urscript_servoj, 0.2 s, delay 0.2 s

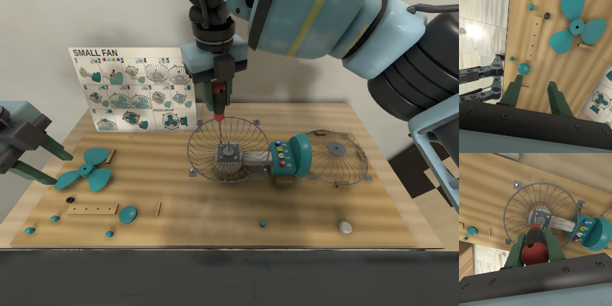R joints 128 5 -78 77 -85 103 -135, 518 27 273, 1 1 -100, 48 -88 0, 33. L joints 105 77 -57 130 100 -106 -37, 370 353 227, -1 0 -100, 100 -1 -1, 46. Torso joints 364. Base. Head 0 55. Camera 202 0 515, 58 0 -82, 0 -100 0
servoj([2.2330, 0.0894, -1.3700, 1.3474, -1.4923, 1.7945, -2.3631]) # right
rq_move(180) # right
servoj([1.8267, 1.3423, -0.9874, 2.2698, 1.7376, -1.8582, -0.6433]) # left
rq_move(149) # left
set_torso([0.364])
set_base([0.000, 0.000, 0.0000])
set_head([0.0012, 0.9543])

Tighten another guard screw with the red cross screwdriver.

servoj([2.2295, 0.0854, -1.3642, 1.3318, -1.4971, 1.7995, -2.5791]) # right
rq_move(255) # right
